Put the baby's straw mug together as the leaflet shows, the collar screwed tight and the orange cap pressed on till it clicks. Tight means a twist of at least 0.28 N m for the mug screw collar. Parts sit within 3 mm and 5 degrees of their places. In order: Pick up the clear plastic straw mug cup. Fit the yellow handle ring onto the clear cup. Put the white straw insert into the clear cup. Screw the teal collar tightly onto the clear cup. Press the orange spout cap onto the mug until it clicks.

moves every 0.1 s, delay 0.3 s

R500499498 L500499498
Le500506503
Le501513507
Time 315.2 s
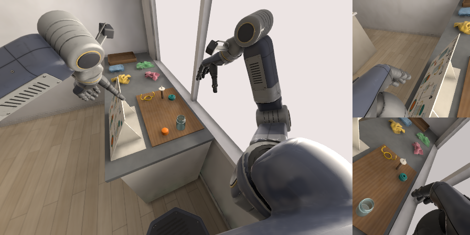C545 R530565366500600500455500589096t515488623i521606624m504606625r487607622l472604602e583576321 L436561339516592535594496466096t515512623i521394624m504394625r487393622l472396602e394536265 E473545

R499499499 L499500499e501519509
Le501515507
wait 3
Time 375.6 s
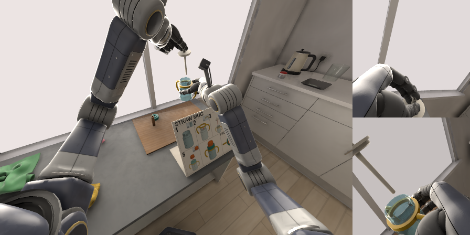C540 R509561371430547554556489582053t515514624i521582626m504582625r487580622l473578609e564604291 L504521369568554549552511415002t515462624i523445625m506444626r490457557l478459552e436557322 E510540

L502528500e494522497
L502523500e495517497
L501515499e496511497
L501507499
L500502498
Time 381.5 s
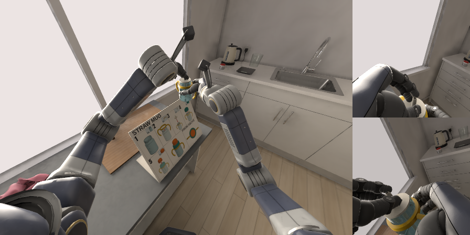C540 R509562371430547554556489582053t515514624i521582626m504582625r488579621l473578609e564605291 L506545369560562550551519416015t515467625i524438625m506438626r490457556l478458551e432573321 E510540

R500502497501501499500 L468502498494498502500t500516500i500484500m500484500r500500502l501501503e482500495
R501507493503503498500 L462513504492497503500t500524500i500477500m500477500r500500502e476505492
R502513489506505496500 L458521508491496504500l500500502
R503521483508508494500 L457524510491495505500r500501501
R504526479510510493500 L458525511490495505500r500501501
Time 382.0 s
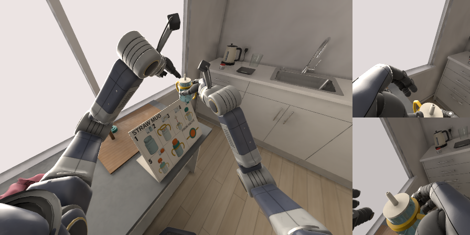C540 R509562371431547555556488582053t515514624i521582626m504582625r488579621l473578609e564605290 L494542367558566548552516416041t515481625i524425625m506425626r490458564l479461558e427571320 E510540

R504529477511511492500 L458525510490495505500i500499500e478510488
R504530477511512491500 L458525510491495505500r500500501
R503530477511512491500 L458526510491495506500
R503530477511511491500 L458527510491495506500
R503527479509510492500 L459527511491494505500e485508488
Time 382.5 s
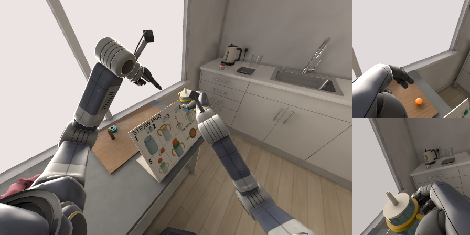C540 R511574363446544572566469569053t515514624i521582626m504582625r488579621l473578609e564620277 L470556372548578540558505419076t515499625i524408625m506408626r490460565l478461560e414577314 E510540

R503521483507509493500 L459527511492494505500e485505488
R502514489505506495500 L459527510492494506500
R501507494 L459528510492494506500
R501502497501501499500 L460528510492494506500
L461528510493494506500
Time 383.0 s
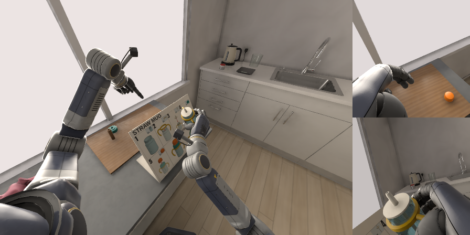C540 R513589352469537588571448547053t515514624i521582626m504582625r488579621l473578609e560633256 L447572379536588530566498425077t515499625i524408625m506408626r490459566l478461560e405582307 E510540

L461529510493494506500e493502493
L461529510493494506500e493500494
L460529509493494507500e495500496
L461529509494494507500e498501498
L462529510494494507500
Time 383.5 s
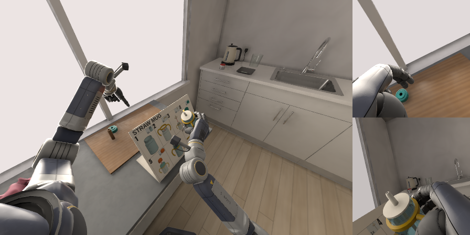C540 R514591351472535589571445544053t515514624i521582626m504582625r488579621l473578609e560634253 L424588385524595519574495433077t515499625i524408625m506408626r490459566l478461560e400585302 E510540

R501500499 L462530510494494507500
L462531510494494507500
L464531509495494507500
L470531508496495506500
L477532506497496505500e506501505
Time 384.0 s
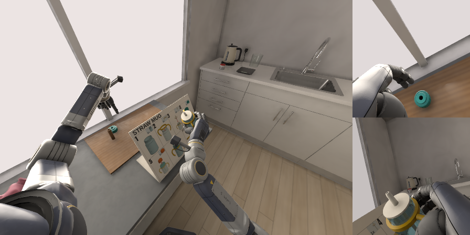C540 R514591351472535589571445544053t515514624i521582626m504582625r488579621l473578609e560634253 L401605391510599508582496442077t515499625i524408625m506408626r490459566l478461560e399585301 E510540

L486533503498498503500e505505502
L494534501e506511500
Rt502524496i499486498r500499500e503498503 L499533500e506513499
L501528499501499501500e505511499
L501520499
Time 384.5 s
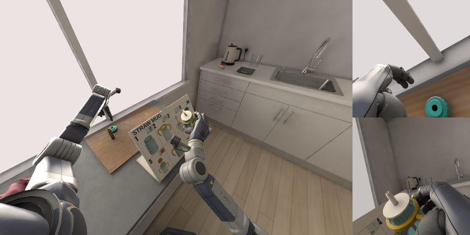C540 R514591351472535589571445544053t515514624i521582626m504582625r488579621l473578609e560634253 L385624394501600499586499449077t515499625i524408625m506408626r490459566l478461560e402586303 E510540

L502512499
L501505499
hold
hold
hold
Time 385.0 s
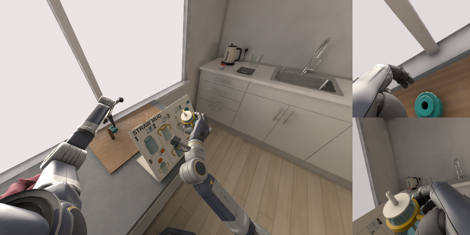C540 R514591351472535589571445544053t515514624i521582625m504582625r488580621l473578609e561633254 L385638395500600500587500450077t515499625i524408625m506408626r490459566l478461560e404592302 E510540

hold
hold
R502499499
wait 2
R501500498
hold
L501500498t500497500i500504500m500504500
L501503499t500496500
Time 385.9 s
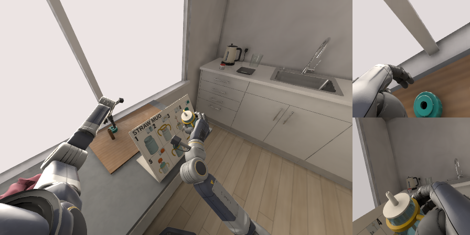C540 R514591351472535589571445544053t515514624i521582625m504582625r488580621l473578609e561633254 L385638395500600500587500450077t515499625i524408625m506408626r490459566l478461560e404592302 E510540

Rt500524496m501492498 L501508499
L502515499t500497500
L502519499t500491500i500505500m500504499r500500498l500499498
L502518500500501500500t500498500i500501500m500502499r500501500l501500500
L501515499t500501500i500499500m500499500
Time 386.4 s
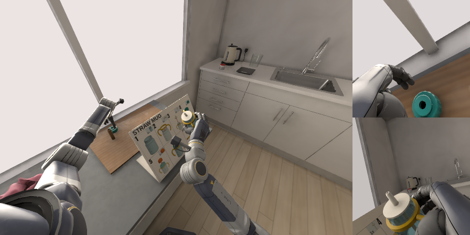C540 R514591351472535589571445544053t515514624i521582625m504582625r488580621l473578609e561634253 L385640395500600500587500450070t515496625i524411625m506411626r490459566l478461560e405593302 E510540

L501509499r500500501l500500501
L501503499t500497500i500504500m500504500
L501500499t500490500i500512500m500512500
L500500499t500490500m500512500
Rt502525496i499487499 Lt500490500i500511500m500511500
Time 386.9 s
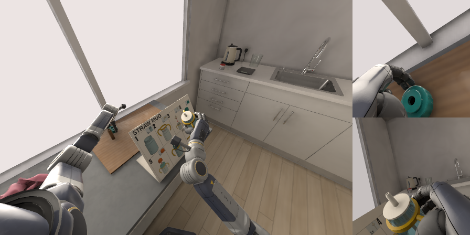C540 R514591351472535589571445544053t514513624i521581625m504582625r488580621l473578609e561634253 L385650395500600499586500449067t515494625i524412625m506412625r490460566l479461560e407596302 E510540

L501499498t500494499i500500499m500501499
Lt501486498i499503499m500504498r500500497l501500497
Lt501479497i499505499m500506498
L500495499t501481497i499508499m500508498
L500489499t501481497i499511499m499512498r500500497l501500498
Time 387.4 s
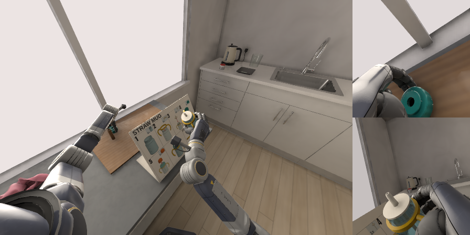C540 R514591351472535589571445544053t515514624i520582626m504582625r488580621l473578609e561634253 L385650395500600500586500449054t515490625i524421626m506421626r490460566l478461560e407596302 E510540

L501477499l500500498
L501468499r500500497l500500498
L501468499t501480497m500511498r500500497l500500498
L501475499
L501486499r499499497l500499498e497491503
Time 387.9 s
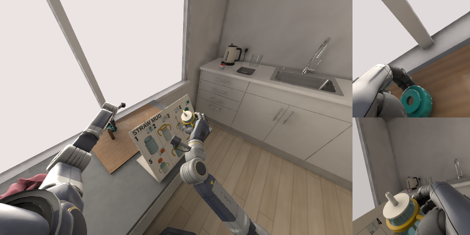C540 R514591351472535589571445544053t515514624i520582626m504582625r488580621l473578609e561634253 L385645395500600500586500449053t516488624i524420625m506420625r491460561l479461556e406595302 E510540

hold
hold
L501499498t500480498r500499499l500499498
hold
hold
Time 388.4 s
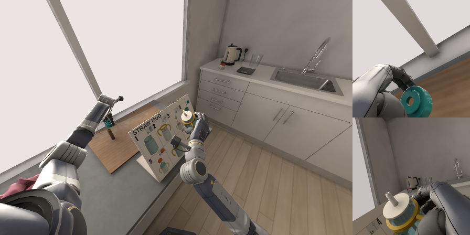C540 R514591351472535589571445544053t515514624i520582626m504582625r488580621l473578609e561634253 L385635395500600500586500449053t516488624i524420625m506420625r490459558l479460553e404590302 E510540

Lt501479497i499509499r500499499
hold
hold
L502499499
Rt503524495i500486498m500492498
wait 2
L505493496501501499500
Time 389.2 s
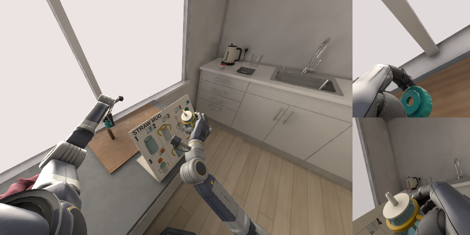C540 R514591351472535589571445544053t515514624i520582626m504582625r488580621l473578609e561633253 L385635395500600500586500449053t515488625i524420625m506420625r490458556l478459551e404591302 E510540

L510486494502504497500
L517476491503507494500
L523468488504510492500
L528463485506512491500
Rt500524496 L531460484506513490500
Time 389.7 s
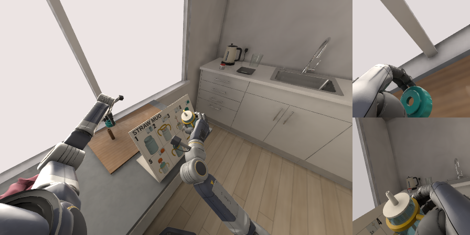C540 R514591351472535589571445544053t516514624i521582625m504582625r488580621l473578609e561634253 L388633394502600501585499447053t515488625i524420625m506420625r490458556l478459551e402591300 E510540

L533459483506513490500e490499490
R501499499 L533459483506513490500
L534460484506513490500
L535461484506513490500
L536462483506512491500
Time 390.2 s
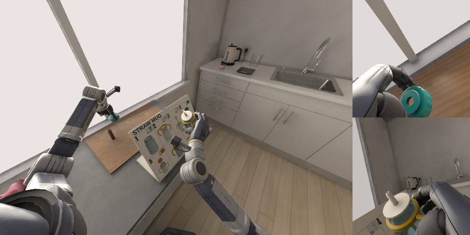C540 R514591351472535589571445544053t515514624i521582625m504582625r488580621l473578609e561634253 L403613387520598509571493430053t515488625i524420625m506420625r490458556l478459551e396594293 E510540

L536463482507512492500e499498500
L538464482507511492500e500497502
L539466482506510492500e502497505
L541468482506510493500e505498507
L542470481506509494500e506498508
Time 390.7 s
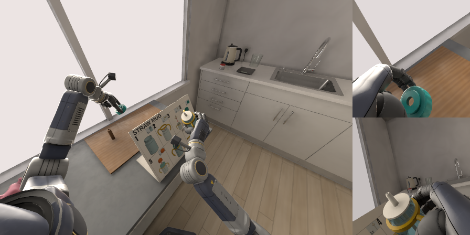C540 R514591351472535589571445544053t515513624i521582625m504582625r488580621l473578609e561633254 L423592379538591514551492414053t515488625i524420625m506420625r490458556l478459551e395594291 E510540

L544473480506508495500e507497510
L545476479506507496500e508496511
L546479479505506498500
L547482478505504499500
L549486478505502500500
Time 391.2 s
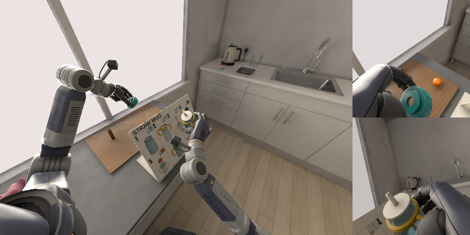C540 R514591351472535589571445544053t515513624i521582625m504582625r488580621l473578609e561633254 L445576369551584517535498406053t515488625i524420625m506420625r490458556l478459551e397592295 E510540

L550490477504501502500e517486521
L550493477504501503500e519482522
L551496477504500504500e524477524
L551499477503499505500e521464523
L550501478502498506500e518451521
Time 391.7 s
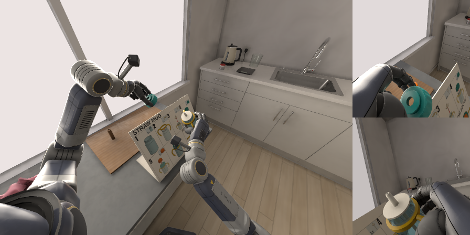C540 R514591351472535589571445544053t515513624i521582625m504582625r488580621l473578609e561633254 L471567358553582522529507404053t515488625i524420625m506420625r490458556l478459551e404587304 E510540

L543506483502498505500e518451515
L536512490502499504500e519468512
L526516496
L516516501500500501500
L508511502
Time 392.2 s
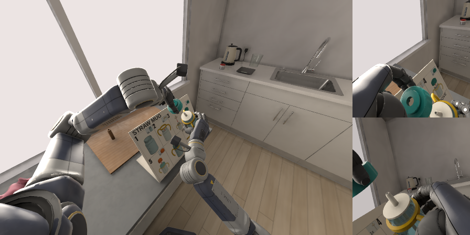C540 R514591351472535589571445544053t515513624i521582625m504582625r488580621l473578609e560634254 L497568347544585528530515406053t515488625i524420625m506420625r490458556l478459551e415567316 E510540

L504506501
L502502500
hold
hold
hold
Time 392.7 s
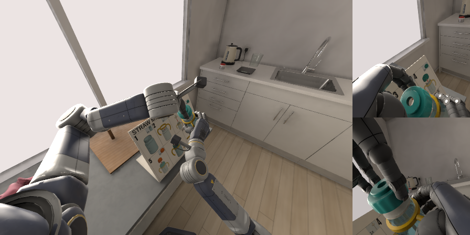C540 R514590351472535589571445544053t515513624i521582625m504582625r488580621l473578609e560633254 L506574347542586529530517406053t515488625i524420625m506420625r490458556l478459551e421564318 E510540

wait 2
L499499498
hold
L500500498500499500500
L500500499
hold
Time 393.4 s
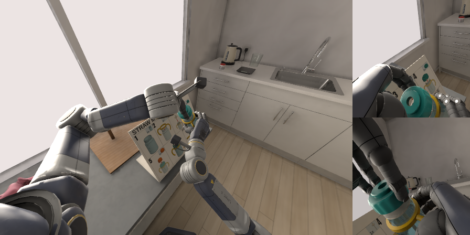C540 R514590351472535589571445544053t515513624i521582625m504582625r488580621l473578609e560633254 L505574347542586529530517406053t515488625i524420625m506420625r490458556l478459551e421565318 E510540

hold
L500500498
L501501498501500500500
L502503498
L503505498501499501500
L503506499
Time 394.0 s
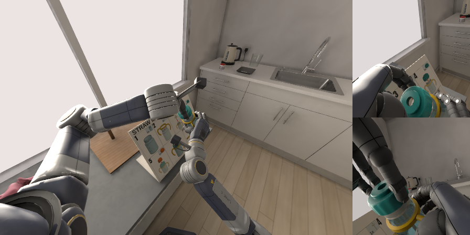C540 R514590351472535589571445544053t515513624i521582625m504582625r488580621l473578609e560633254 L505574347542586529531517406053t515488625i524420625m506420625r490458556l478459551e421565318 E510540

L504507501
L504508502
L504507501
L504506501
L503504500
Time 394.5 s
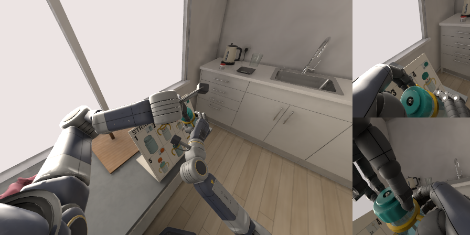C540 R514590351472535589571445544053t515513624i521582625m504582625r488580621l473578609e560633255 L507578347541586530531518407053t515488625i524420625m506420625r490458556l478459551e422566319 E510540

hold
L500500499
Rt503525495i500487499m500492499 L500500499
hold
Rt504529493i500485498m500491498r500498500 L500500499501501500500t502475496i498512499m501513497
R500498499499499500500t505540488i499478496m500487497r500496500 L500500499502504501500t503462490i498519497m501519494l500500501e494497497
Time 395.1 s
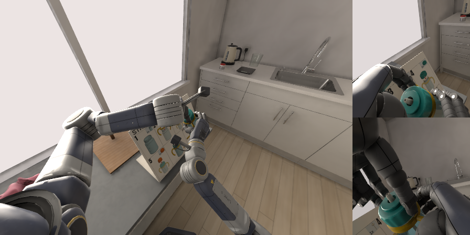C540 R514590351472535589571445544053t514513624i521581625m504582625r487580621l473578609e560633254 L508580348541586530531518407053t515488624i524420625m506420625r490458556l478459551e423568319 E510540

R501498499498497499500t505542487 L500500499504509503500t503458488i498521496m500521493
R501498499497494498500t505543487i500476496m501486497l500498500 L500501498508516506500t502457487i498522496m499522493r500499500
R501499499496491497500t505543486 L500501498511522508500
R502498500495489496500 L500500499514528510500l501499499e465506482
R502498500494488496500 L500501499516533511500
R502497500494487496500 L500501498517535512500e461502473
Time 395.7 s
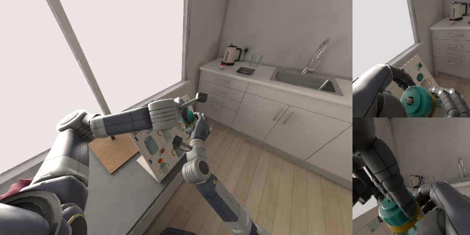C540 R514592351468538587568445549052t515514624i520582625m503582625r487579622l473578609e561634253 L508582348541586531517526405052t516487625i524420625m507420625r490458556l478459551e418569317 E510540

R502496500494486495500 L500500498517535512500
R502496500494487495500 L500501498516535512500
R502497501494488496500e510496509 L501502498516534512500e477464480
R502497501495489497500e519490515 L500501499513528509500
R502497500496491497500 L499501499510522507500
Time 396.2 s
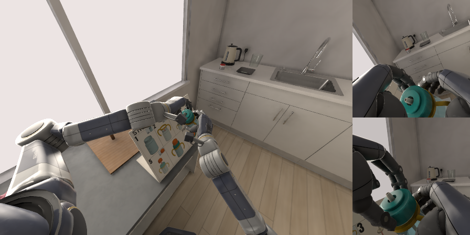C540 R514592351453551572549447569052t515514624i521581625m504582625r487579622l473576609e567633253 L508582348541586531457549424052t516487625i523420625m506420625r490457556l478458551e399569305 E510540

R502497500496493497500 L500501500509519507500e498487497
R502497500496493498500 L500501500510520508500
R501498500496491497500 L500501499511523509500t501458487i498523495m500523493
R501498500495490496500 L500501499512526509500
R502497501494489496500 L501501499514530510500e518530516
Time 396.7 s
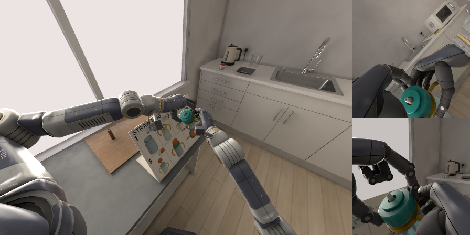C540 R514591352444560557532451581052t515514624i521581625m504581625r487579622l473576609e575627260 L508581349543585531421552467052t516486625i523420625m506420625r490457556l478458551e392554298 E510540

R502498501494488496500 L501501499516533512500
R502497500494487496500 L501500498517535513500
R501497500493487496500 L501500498517535513500e530494523
R501498501493487496500 L501500499517535513500
R500498501494486495500 L500500499517535513500e533482521
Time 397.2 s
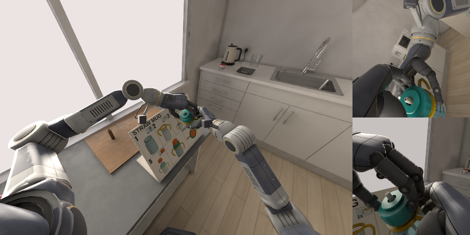C540 R514591352439569540512458590052t516514624i521582626m504582625r487579622l473576609e585619266 L508582349543585531410537523052t515487625i523420625m506420625r490457556l478458551e399570305 E510540

R500498501494486495500 L501500499517535513500
R500498501493487496500 L501500499517535513500e534478515
R500497501493487496500 L501500499517535512500
R499498501494487496500 L501500499517534512500e534477511
R498498501494488496500 L501500498515531512500
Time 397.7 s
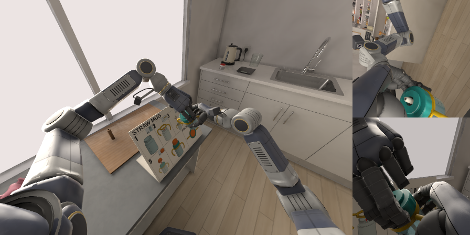C540 R514591352439578515485470594052t516514624i521582626m504582625r487579622l473576609e592607274 L508581349543585530442501582052t515487624i523421625m506420625r490457556l478458551e415564316 E510540

R498497500495489497500 L501499498513527511500
R499498500497492497500e499486510 L500500498510521508500
R499498500498495498500 L500501499507514505500
R499498499498497499500 L500501499504508503500
R499498499 L500500498
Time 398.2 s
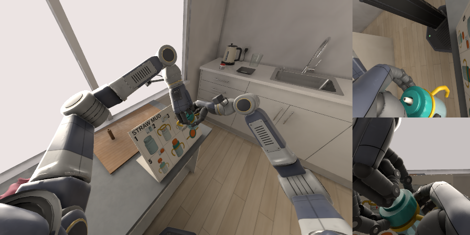C540 R514591352444583491461483591052t516514624i521582626m504582625r487579622l473576609e592598282 L508581348543586529501468595052t515487624i523421625m506420625r490457556l478458551e431553320 E510540

Rt502542486i499475495r501496500
hold
hold
L501501499500500500500
Le505507502
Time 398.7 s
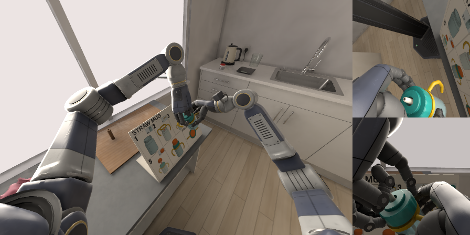C540 R514591352446583486456487589052t516514624i521581625m504582625r488579622l473576609e592595283 L508581348543586529516462591052t515487624i523421625m506420625r490457556l478458551e433551321 E510540

Le507513503
L500500498500500500500t501473495i499513498m500514497e507514503
Lt500495500i500502500m500503500e505508502
Lt500501500i500499500m500499500
Lt500502500i500497500m500497500
L500500499t500502500i500496500m500496500
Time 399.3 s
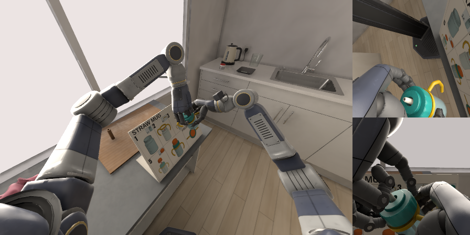C540 R514590352446583486456486589052t515514624i521581625m504582625r488579622l473576609e592595283 L508581348543586529516461591052t515488624i523421625m506420625r490457556l478458551e435555321 E510540

Lt500506499i500494500m500494500r500501501l500501501
Lt500510499i500491500m500491500r500500503
Lt500506500i500494500m500495500r500501505l501502505
R500500498501500500500 L499499498499498499500t500502500r500501503l500501503
R500500498502502501500 L499498498497494498500r500502506l500502506
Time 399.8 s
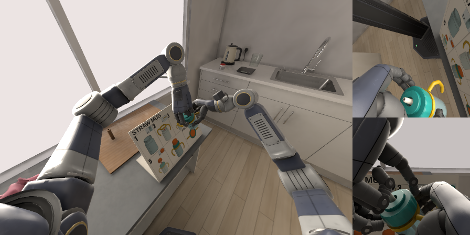C540 R514590352446583486456486589052t515514624i521582625m504582625r488579622l473576609e592595284 L508581348543586529516462591064t515493624i523415625m506414625r490457557l478458551e435555322 E510540

R500500498502505502500 L499497498494488496500t501500500l500501504
R500500497503508502500 L498497498490479492500r500501504l501501504
R500500497506511503500 L498497498487471489500t500499500e477516496
R501500497507514505500 L498496497483465487500r500500501
R500499496507515506500 L499497497481461486500
